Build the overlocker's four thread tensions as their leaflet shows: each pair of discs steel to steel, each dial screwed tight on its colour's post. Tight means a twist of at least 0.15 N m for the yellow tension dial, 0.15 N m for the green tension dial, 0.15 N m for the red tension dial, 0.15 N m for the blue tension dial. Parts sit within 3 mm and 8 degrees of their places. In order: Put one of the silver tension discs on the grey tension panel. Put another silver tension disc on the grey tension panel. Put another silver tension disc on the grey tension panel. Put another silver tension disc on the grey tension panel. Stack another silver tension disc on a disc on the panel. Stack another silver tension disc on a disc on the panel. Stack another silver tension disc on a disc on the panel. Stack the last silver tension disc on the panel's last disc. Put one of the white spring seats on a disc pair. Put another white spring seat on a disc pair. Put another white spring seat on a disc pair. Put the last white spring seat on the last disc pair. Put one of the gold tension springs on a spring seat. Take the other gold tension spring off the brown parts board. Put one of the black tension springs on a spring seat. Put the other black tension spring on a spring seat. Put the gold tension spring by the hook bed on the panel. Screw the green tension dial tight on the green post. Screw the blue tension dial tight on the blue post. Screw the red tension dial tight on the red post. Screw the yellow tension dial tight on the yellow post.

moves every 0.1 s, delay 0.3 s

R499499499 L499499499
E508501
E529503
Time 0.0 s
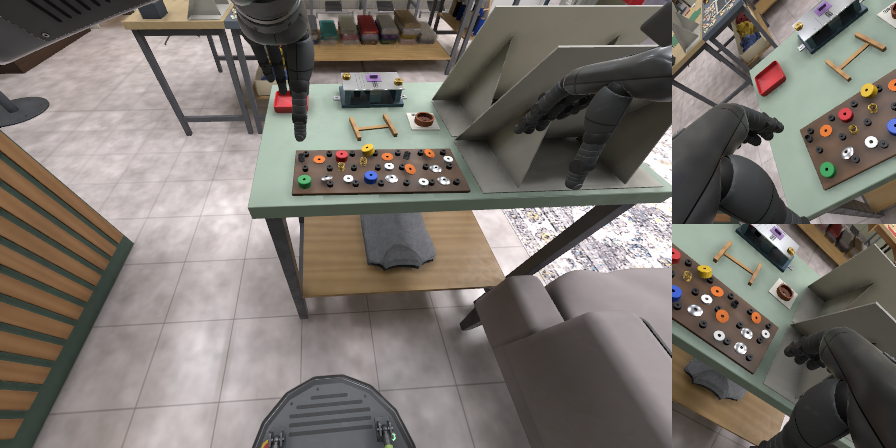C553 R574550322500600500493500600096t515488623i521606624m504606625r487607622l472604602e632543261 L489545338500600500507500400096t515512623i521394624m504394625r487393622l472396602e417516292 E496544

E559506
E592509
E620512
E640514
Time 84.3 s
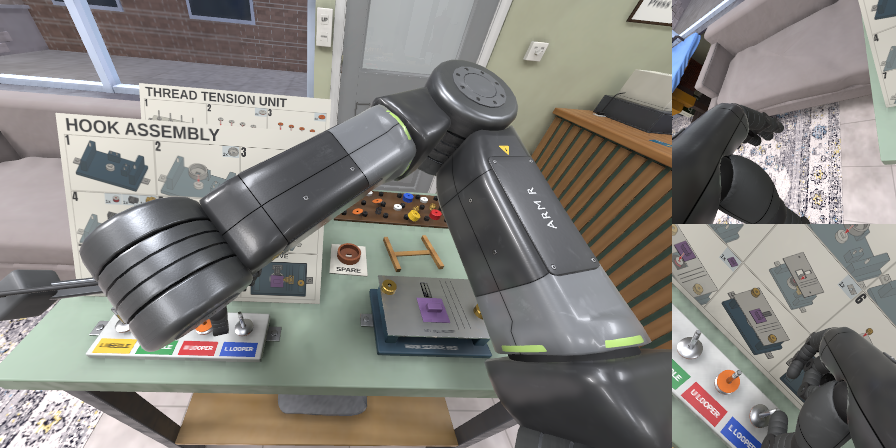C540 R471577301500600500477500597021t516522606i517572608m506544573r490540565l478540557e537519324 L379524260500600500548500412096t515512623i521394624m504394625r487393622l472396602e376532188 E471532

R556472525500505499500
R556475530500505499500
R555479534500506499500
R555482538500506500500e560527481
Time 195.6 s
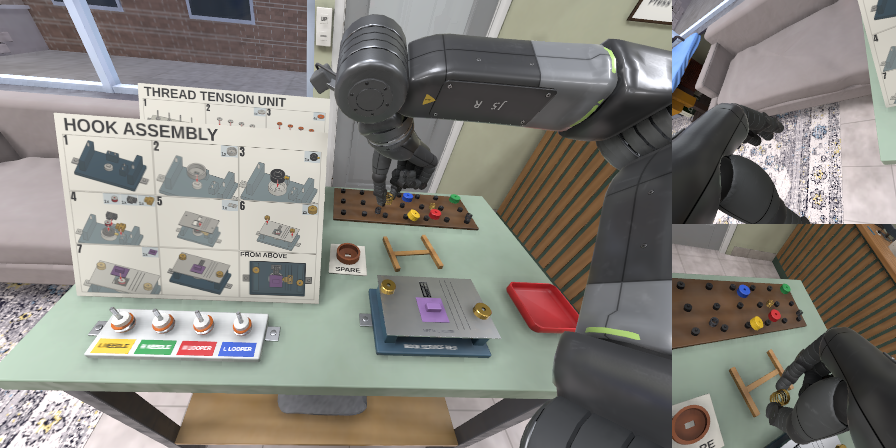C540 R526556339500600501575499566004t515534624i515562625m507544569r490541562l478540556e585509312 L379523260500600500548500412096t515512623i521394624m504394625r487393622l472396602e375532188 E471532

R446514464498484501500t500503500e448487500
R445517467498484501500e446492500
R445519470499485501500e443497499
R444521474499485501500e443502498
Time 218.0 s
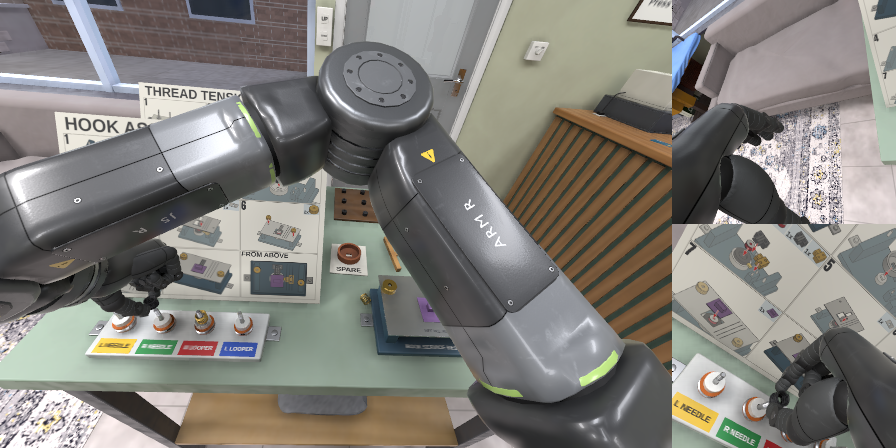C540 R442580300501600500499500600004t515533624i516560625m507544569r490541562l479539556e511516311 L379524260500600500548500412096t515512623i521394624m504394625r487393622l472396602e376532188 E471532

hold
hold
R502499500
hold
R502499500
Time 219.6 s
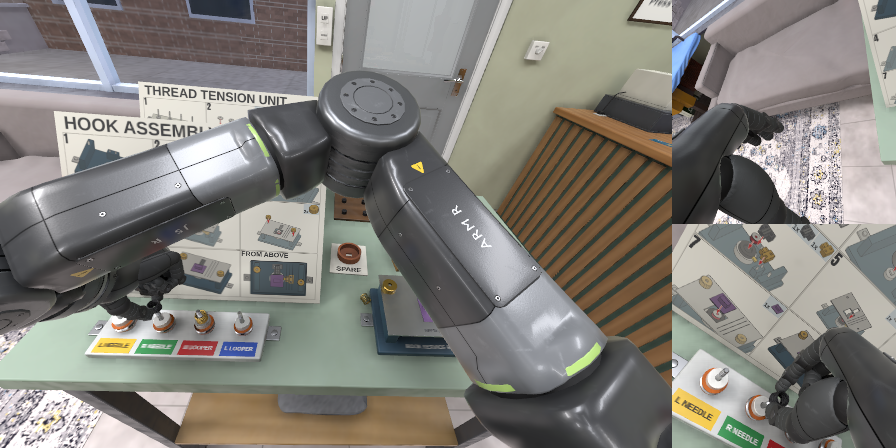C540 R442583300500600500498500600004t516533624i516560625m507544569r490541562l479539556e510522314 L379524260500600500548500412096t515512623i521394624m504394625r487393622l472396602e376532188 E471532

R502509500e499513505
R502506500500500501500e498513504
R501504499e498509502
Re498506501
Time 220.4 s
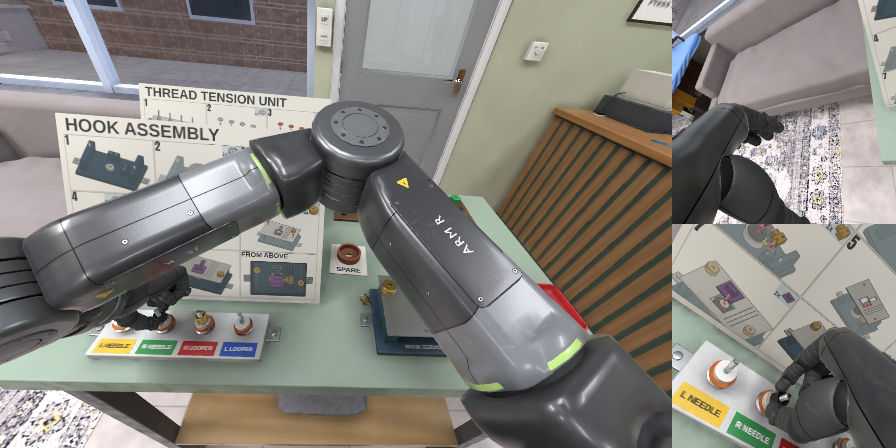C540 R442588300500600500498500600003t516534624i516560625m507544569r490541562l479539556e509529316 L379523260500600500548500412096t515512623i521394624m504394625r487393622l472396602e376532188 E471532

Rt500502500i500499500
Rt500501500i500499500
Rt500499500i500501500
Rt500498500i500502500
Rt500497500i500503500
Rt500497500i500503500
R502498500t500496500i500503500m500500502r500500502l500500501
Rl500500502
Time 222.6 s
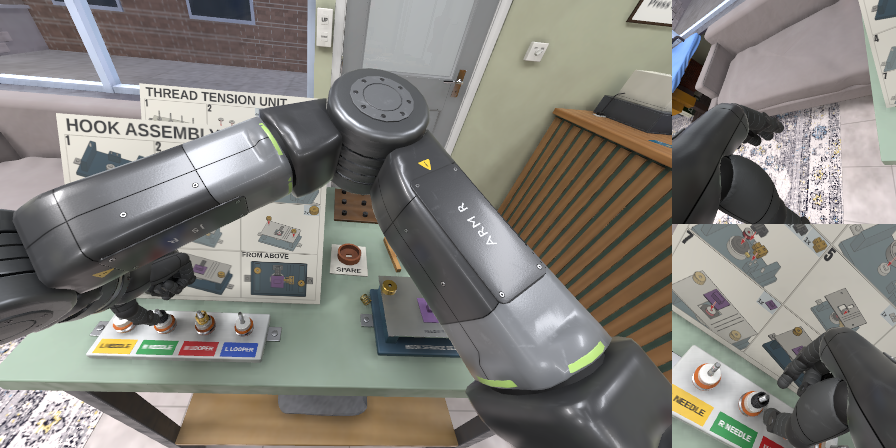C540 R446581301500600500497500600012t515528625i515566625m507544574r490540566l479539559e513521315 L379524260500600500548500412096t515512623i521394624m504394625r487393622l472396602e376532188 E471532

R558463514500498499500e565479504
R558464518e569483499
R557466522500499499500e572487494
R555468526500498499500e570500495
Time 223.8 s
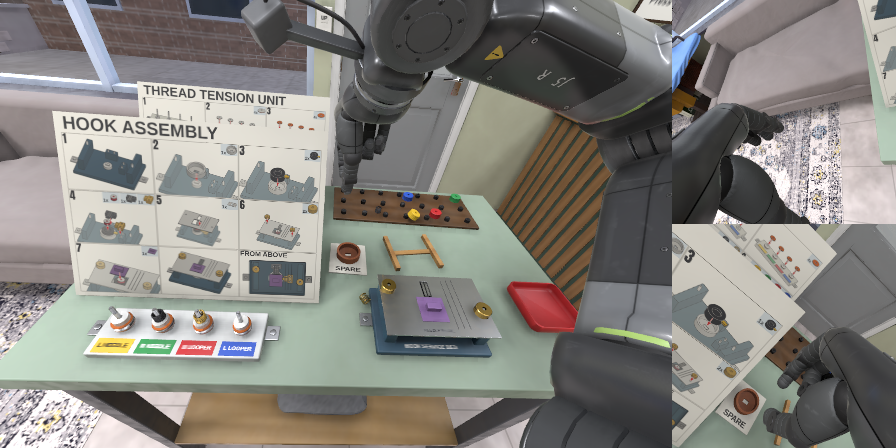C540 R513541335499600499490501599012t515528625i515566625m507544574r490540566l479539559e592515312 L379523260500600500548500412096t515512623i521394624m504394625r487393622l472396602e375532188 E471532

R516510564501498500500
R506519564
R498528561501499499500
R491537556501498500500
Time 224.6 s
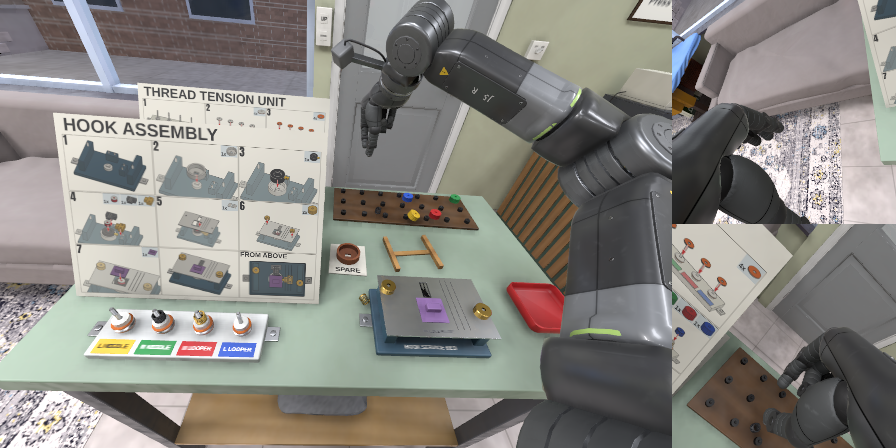C540 R522554383500600499486501599012t515528625i515566625m507544574r490540566l479539559e591527318 L379524260500600500548500412096t515512623i521394624m504394625r487393622l472396602e375532187 E471532

R479551516501498501500
R482545509501498501500
R486535503
R492525500501499500500
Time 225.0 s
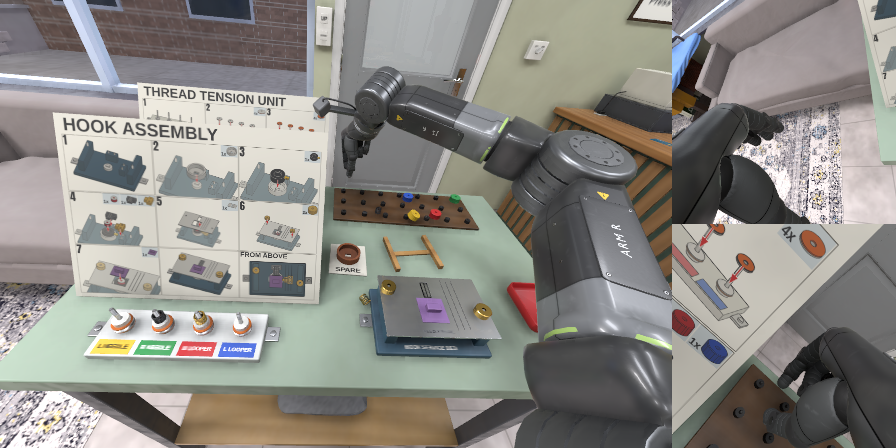C540 R513579398500600499483501599012t515528625i515566625m507544574r490540566l479539559e581536325 L379523260500600500548500412096t515512623i521394624m504394625r487393622l472396602e375532187 E471532

R496516499501498500500
R499507499
hold
hold
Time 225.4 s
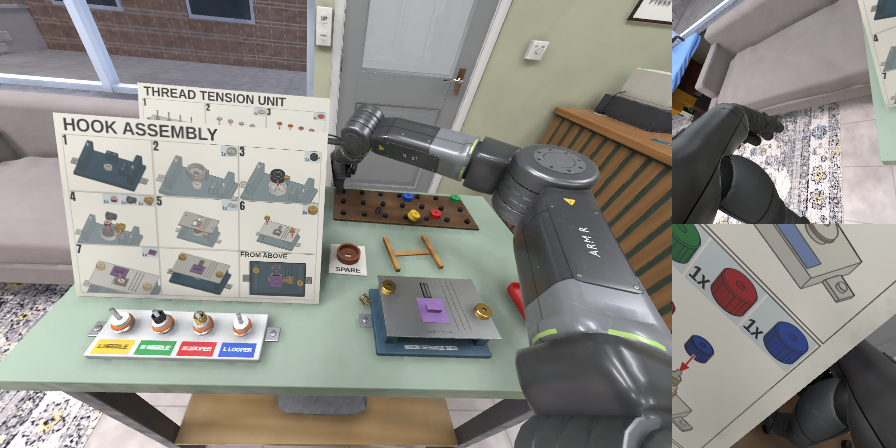C540 R510591399500600500481500598012t515528625i515566625m507544574r490540566l479539559e578540327 L379523260500600500548500412096t515512623i521394624m504394625r487393622l472396602e375532187 E471532

hold
hold
R500498499
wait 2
R500499499
hold
R501499499
R507497496500502500500
R515495492500504500500
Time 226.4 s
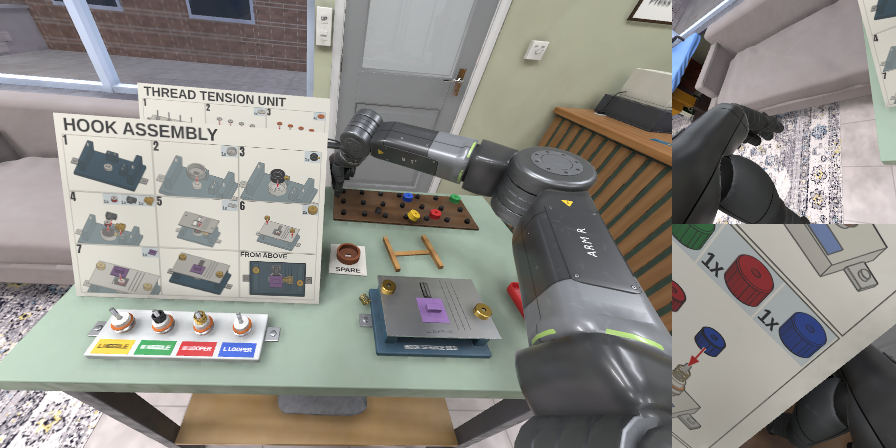C540 R509591399500600500480500598012t515528625i515566625m507544574r490540566l479539559e578541327 L379523260500600500548500412096t515512623i521394624m504394625r487393622l472396602e375532187 E471532

R525493488500505500500e521494491
R534492484500505500500
R540492481499505500500
R542492480499505500500
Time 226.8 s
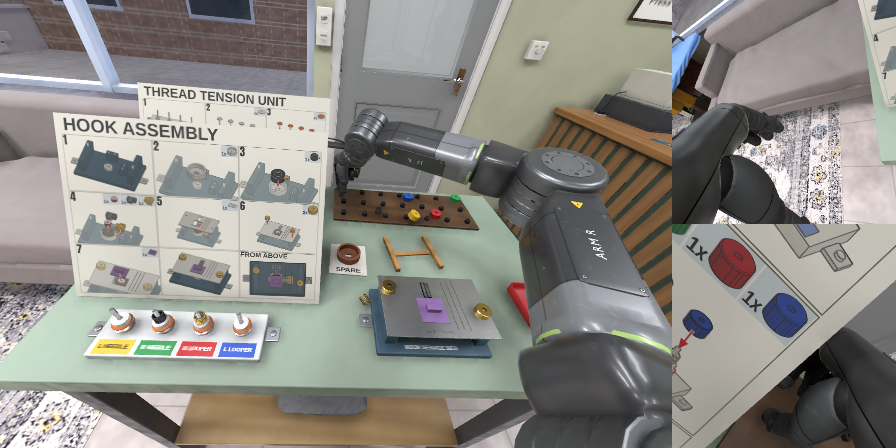C540 R513590397500600500484500599012t515528625i515566625m507544574r490540566l479539559e581540326 L379524260500600500548500412096t515512623i521394624m504394625r487393622l472396602e375532187 E471532

R538494482500505500500
R533497484500505500500
R522502489499505500500
R511507495499504500500
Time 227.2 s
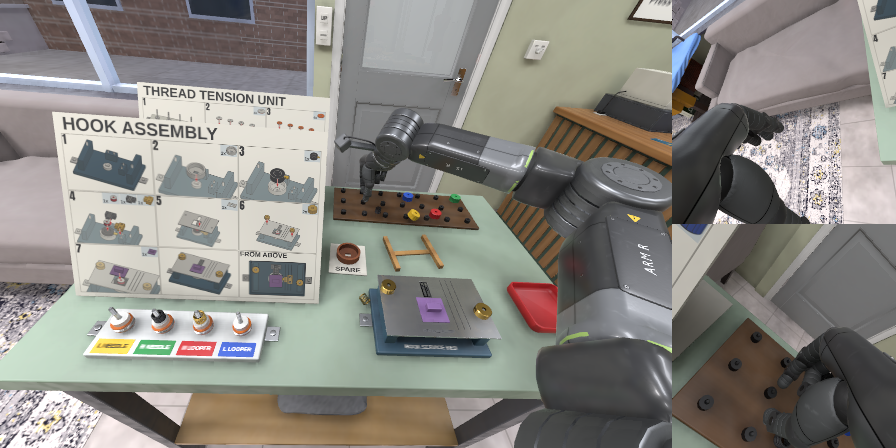C540 R530587389500600500492500600012t515528625i515566625m507544574r490540566l479539559e595540319 L379523260500600500548500412096t515512623i521394624m504394625r487393622l472396602e375532187 E471532

R504507498
hold
hold
R500505499
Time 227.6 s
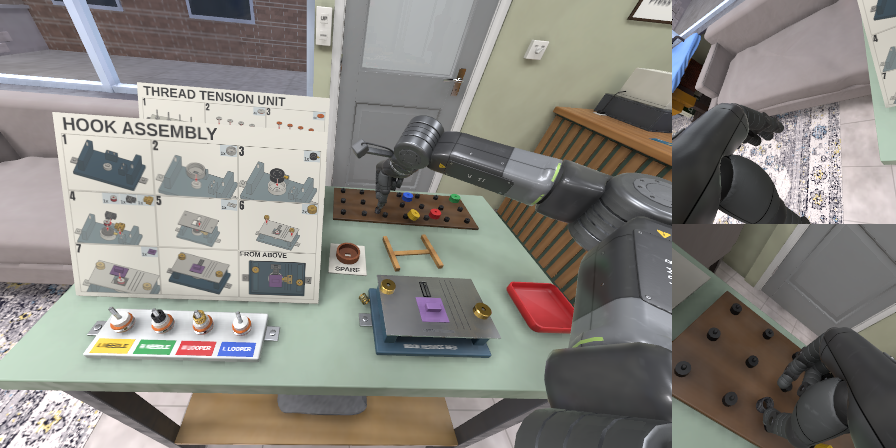C540 R538589385500600500498500600012t515528625i515566625m507544574r490540566l479539559e603542314 L379523260500600500548500412096t515512623i521394624m504394625r487393622l472396602e375532187 E471532

R500511498500501500500
R500513499
R500511499
R500507499
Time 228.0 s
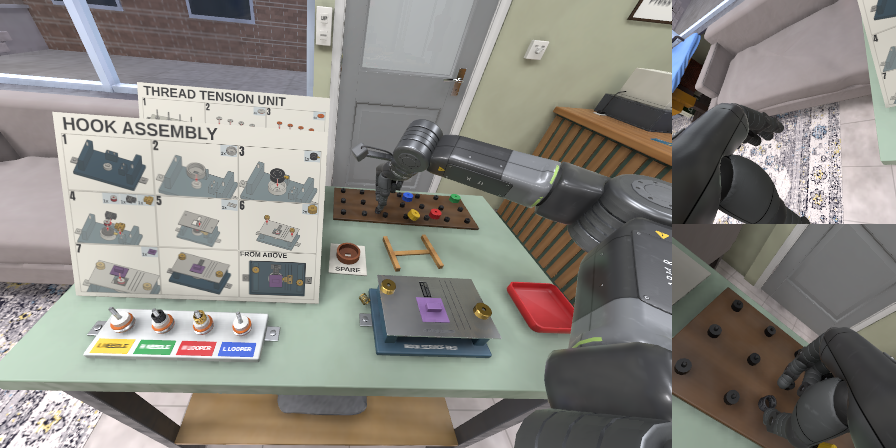C540 R538592385500600500498500600012t515528625i515566625m507544574r490540566l479539559e603543314 L379523260500600500548500412096t515512623i521394624m504394625r487393622l472396602e375532187 E471532

R500504499
hold
hold
hold
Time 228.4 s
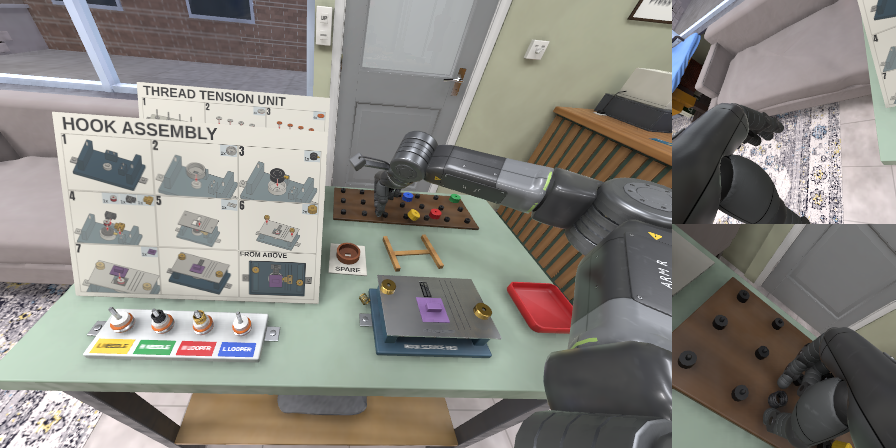C540 R538595385500600500499500600012t515528625i515566625m507544574r490540566l479539559e603544314 L379523260500600500548500412096t515512623i521394624m504394625r487393622l472396602e375532187 E471532

Rt500505500i501495500
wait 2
Rt500504499i500497499
R501499499t500505499i500497499m500500498r500501498l500500498
Rm500500497
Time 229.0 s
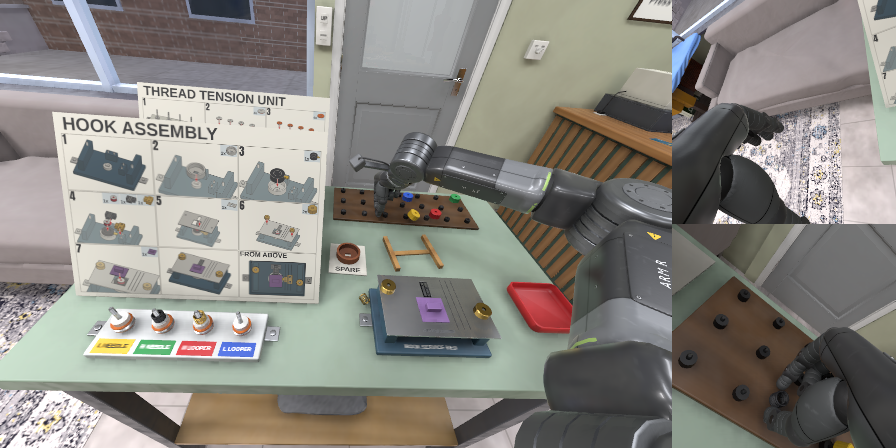C540 R537596385500600500499500600007t515531625i516562625m507544574r490540566l479539559e603544314 L379523260500600500548500412096t515512623i521394624m504394625r487393622l472396602e375532187 E471532

R501497499r500500497l500500497
R500493499m500500498r500500498
R500486496m500500498r500500498
R501478491l500501499
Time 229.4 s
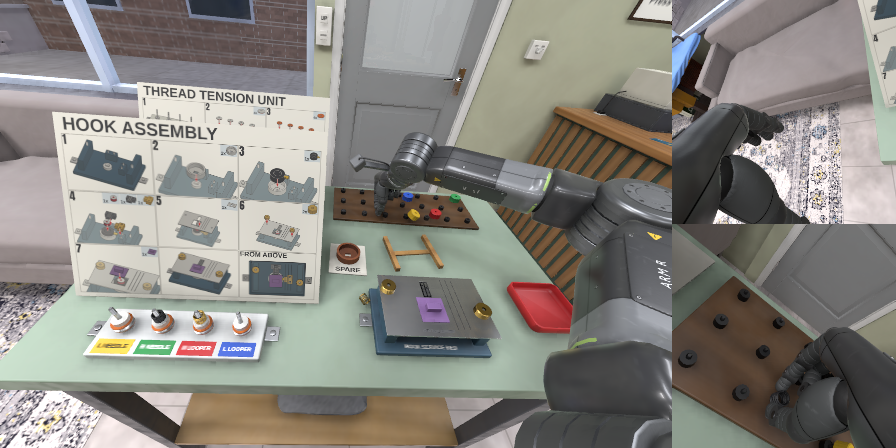C540 R538596385500600500499500600004t515534624i516561625m507544572r490541564l479539558e603544314 L379523260500600500548500412096t515512623i521394624m504394625r487393622l472396602e375532187 E471532

R503473481i500497499
R502470468
R500468457
R498467449e511493487
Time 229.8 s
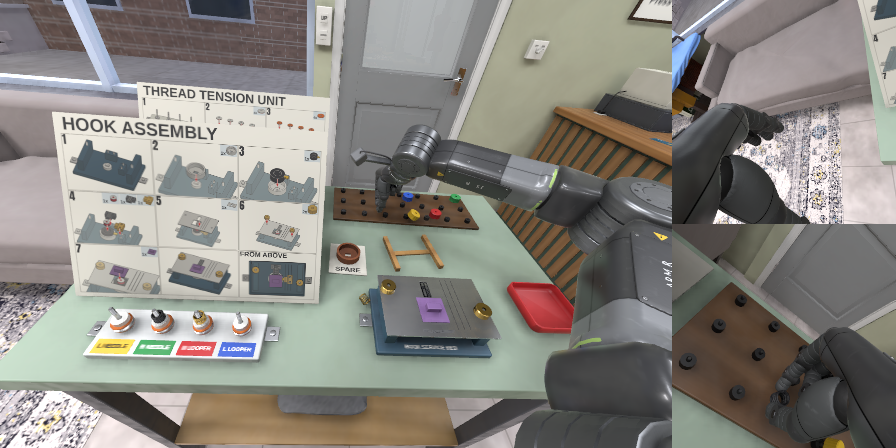C540 R538589383500600500499500600003t515534624i516561625m507544569r490540562l479540556e605543312 L379523260500600500548500412096t515512623i521394624m504394625r487393622l472396602e375532187 E471532

R493468445
R488469444
R482471445
R476473446
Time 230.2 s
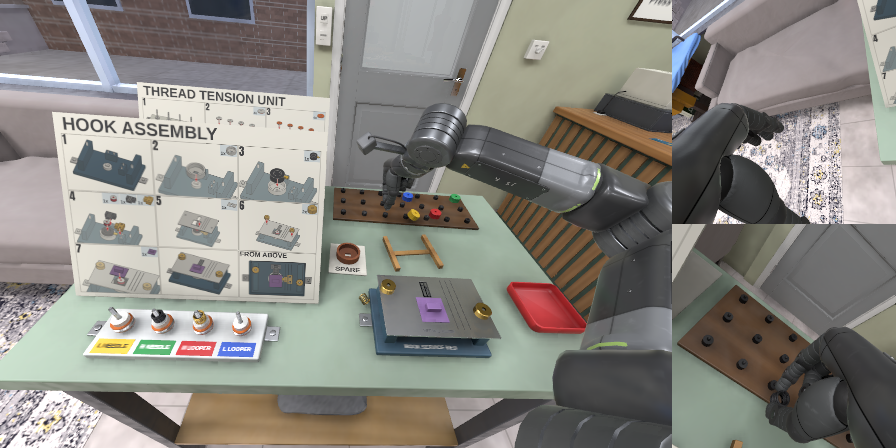C540 R537577367500600500499500600003t515534624i516561625m507544569r490540562l479540556e609542308 L379523260500600500548500412096t515512623i521394624m504394625r487393622l472396602e375532187 E471532

R470476449
R463479451e466464516
R456483455e455457516
R451487459e446458516
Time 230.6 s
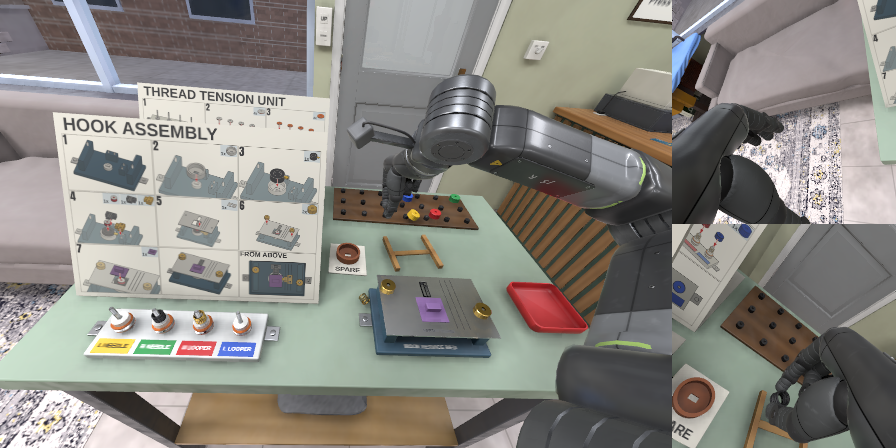C540 R529564341500600501499499600003t515534624i516561625m507544569r490540562l479540556e604533311 L379523260500600500548500412096t515512623i521394624m504394625r487393622l472396602e375532188 E471532

R447492464e441455509
R443496468e435457504
R442500472e432467502
R442504475e431479501
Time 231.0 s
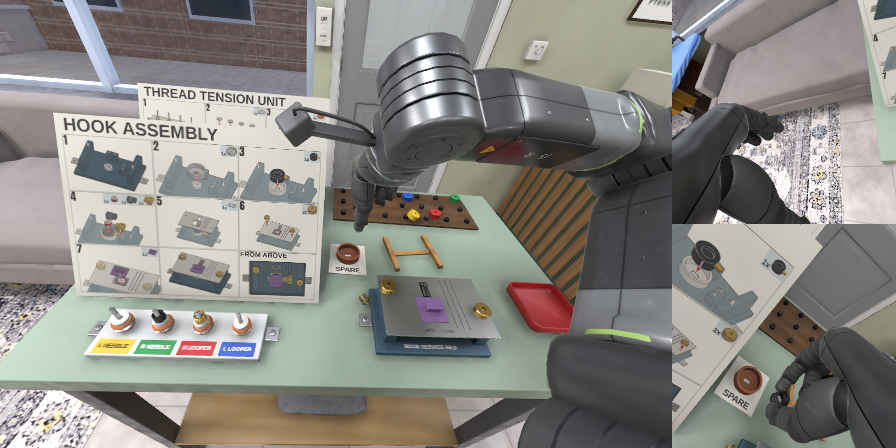C540 R513558325500600501499499600003t515534624i516561625m507544569r490540562l479540556e590520316 L379523260500600500548500412096t515512623i521394624m504394625r487393622l472396602e375532188 E471532

R441507479e431486497
R440510482
R440512484
R441514486
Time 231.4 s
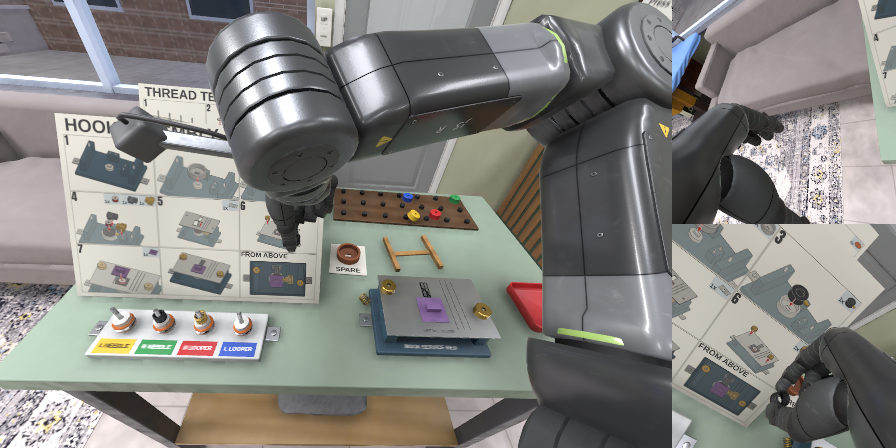C540 R484559312501600500499500600003t515534624i516561625m507544569r490540562l479540556e554504317 L379524260500600500548500412096t515512623i521394624m504394625r487393622l472396602e375532188 E471532

R441517487
R442519489
R445520491e447521486
R450521493e450534491
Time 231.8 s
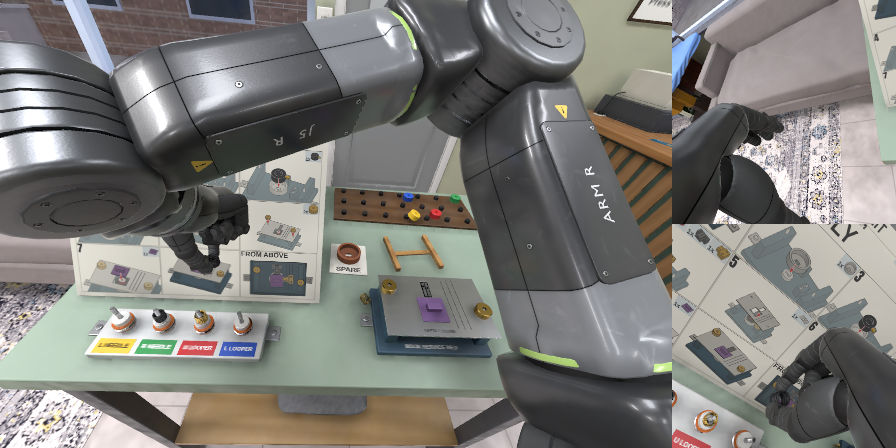C540 R461563306501600500499500600003t515534624i516561625m507544569r490540562l479540556e533504314 L379523260500600500548500412096t515512623i521394624m504394625r487393622l472396602e376532188 E471532

R459520495e460536494
R468518497e469527491
R479514498e480517492
R490510499e489515498
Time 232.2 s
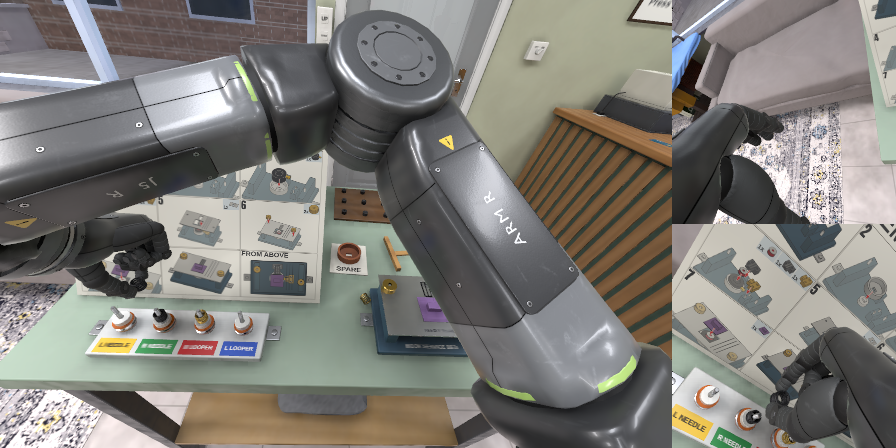C540 R435574301501600499499501600003t515534624i516561625m507544569r490540562l479540556e506518308 L379524260500600500548500412096t515512623i521394624m504394625r487393622l472396602e376532188 E471532

R497506500
hold
hold
hold
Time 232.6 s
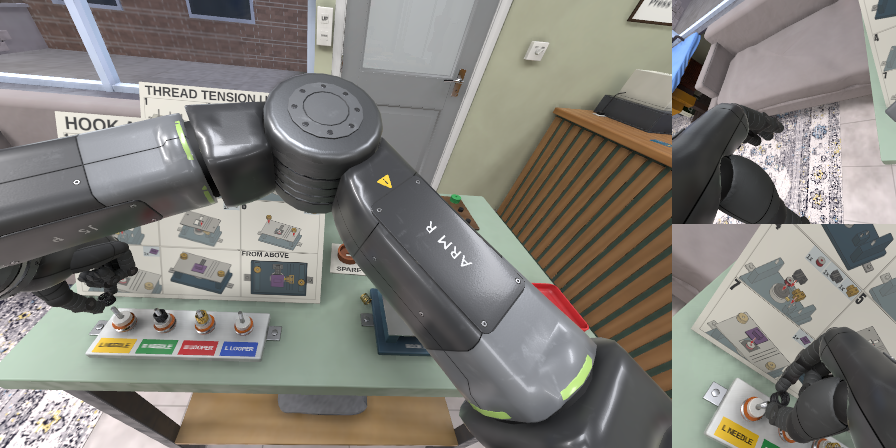C540 R427580300500600499499501600003t515534624i516561625m507544569r490540562l479540556e500524306 L379523260500600500548500412096t515512623i521394624m504394625r487393622l472396602e376532188 E471532

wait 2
R502499501
hold
R502499500
hold
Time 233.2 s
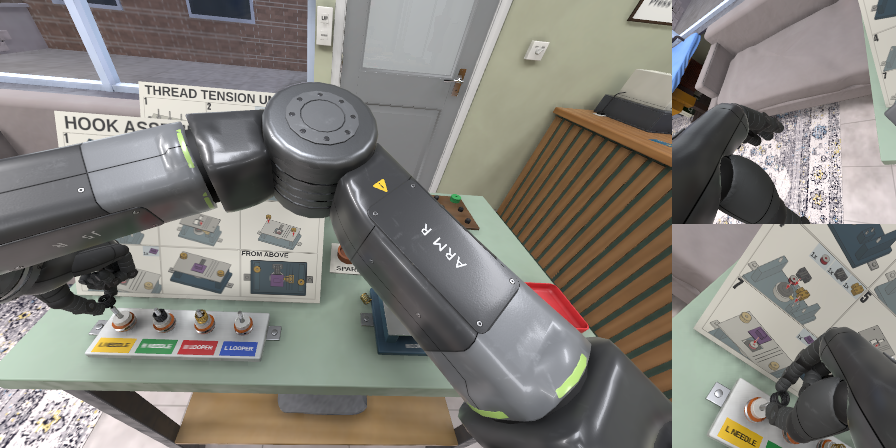C540 R427580301500600500499500600003t515534624i516561625m507544569r490540562l479540556e500524306 L379523260500600500548500412096t515512623i521394624m504394625r487393622l472396602e376532188 E471532

hold
R502500498
R503501497501500500500
R502503498
R502504499
R502504499
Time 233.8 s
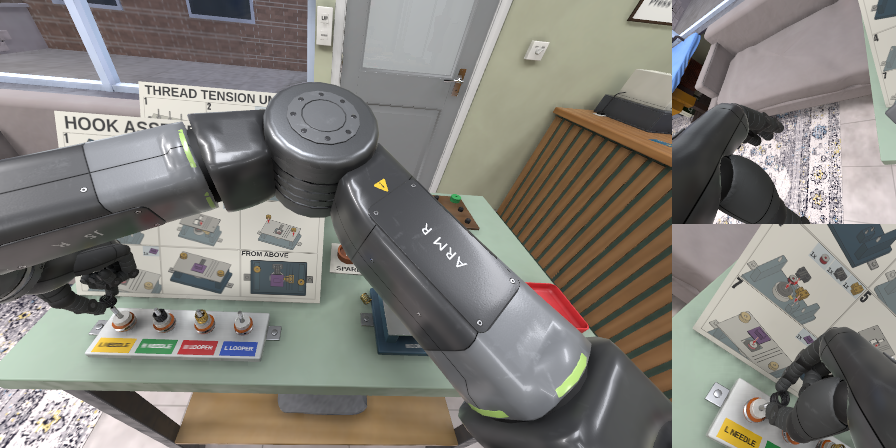C540 R427580300500600500499500600003t515534624i516561625m507544569r490540562l479540556e500524306 L379523260500600500548500412096t515512623i521394624m504394625r487393622l472396602e376532188 E471532

R501503500
R501506500e498507501
R501510500e497513503
R502510500e498514504
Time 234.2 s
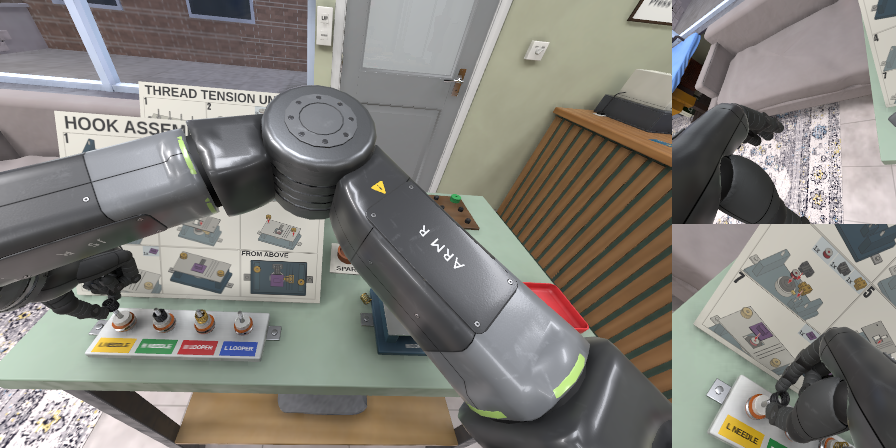C540 R427582300500600501499499600003t515534624i516561625m507544569r490540562l479540556e500525307 L379523260500600500548500412096t515512623i521394624m504394625r487393622l472396602e376532188 E471532

R502509499e497514503
R501507499
R501504500
hold
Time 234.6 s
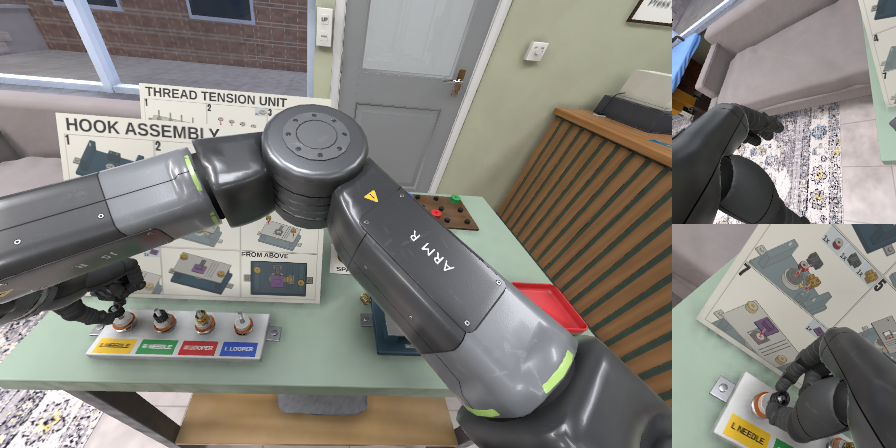C540 R427587300500600501499499600003t515534624i516561625m507544569r490540562l479540556e499530309 L379524260500600500548500412096t515512623i521394624m504394625r487393622l472396602e376532188 E471532

hold
hold
hold
Rt500502499i500499500
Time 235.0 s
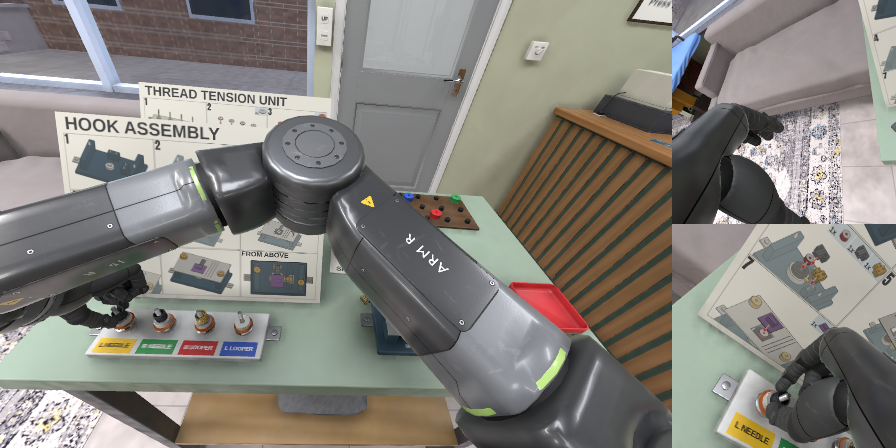C540 R427588300500600501499499600003t515534624i516560625m507544569r490540562l479540556e499531309 L379523260500600500548500412096t515512623i521394624m504394625r487393622l472396602e376532188 E471532

Rt500501500i500501500
Rt500499500
Rt500498500i500502500
Rt500497500i500502500
Rt500497500i500503500
R501498499t500493500i500505500m500500502r500500502l500500501
Rl500500502
hold
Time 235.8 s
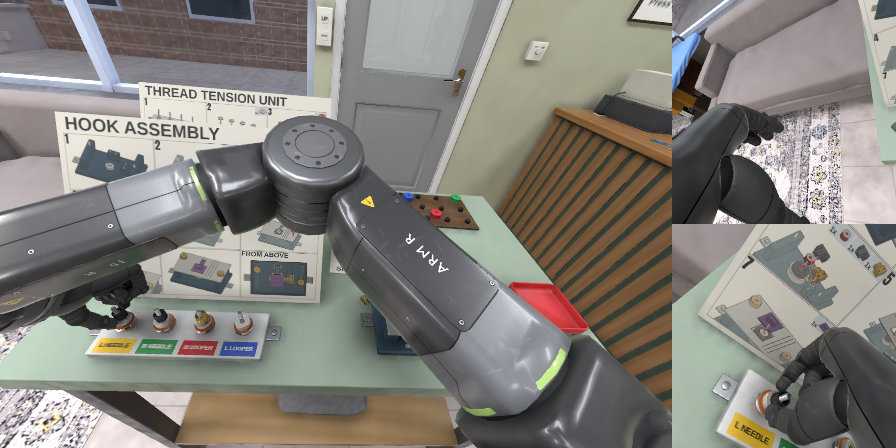C540 R427588300500600500499500600007t515531624i516563625m507544569r490540562l479540556e499531309 L379523260500600500548500412096t515512623i521394624m504394625r487393622l472396602e376532188 E471532

Ri499502501m499500502r500500502l500500502
Rm499500502r500500502
hold
R502498500m500500502l500499501
R502497500
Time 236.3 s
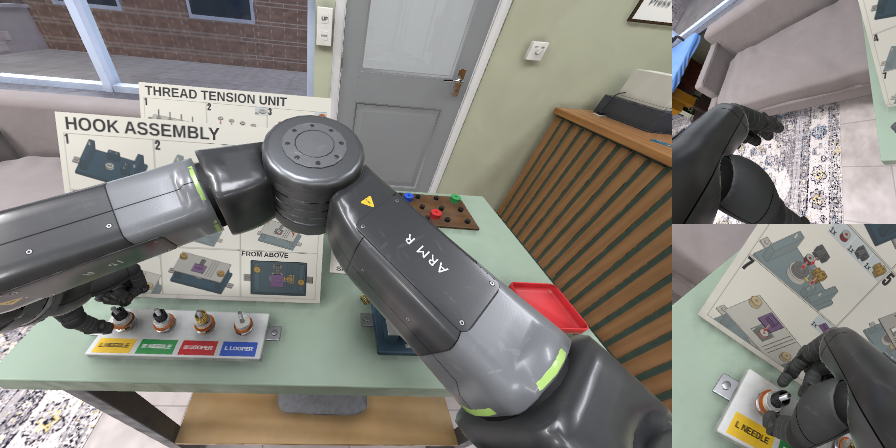C540 R427588300500600500499500600016t515525624i515569626m506544573r490540565l478540558e499531309 L379523260500600500548500412096t515512623i521394624m504394625r487393622l472396602e376532188 E471532

R501494500
R501490499
R507485500500500499500l501500500
R519481503500500497500
R532481507500501495500
